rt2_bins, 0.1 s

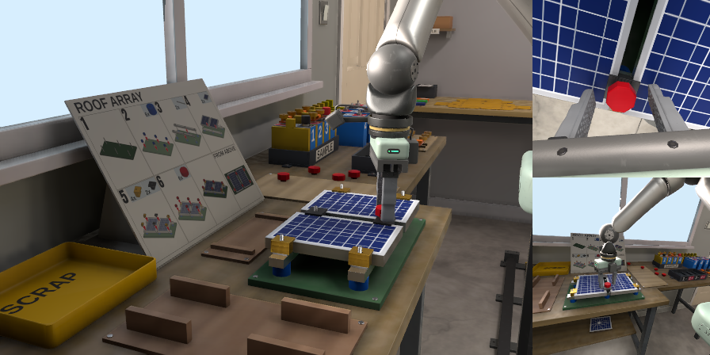R 404 -313 907, 0 0 -100, -94 -34 0, 56. Base. Camera 1302 -129 1197, -88 -39 -26, -40 92 -1

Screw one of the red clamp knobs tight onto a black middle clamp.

0 127 128 128 128 128 168 217 128 128 128
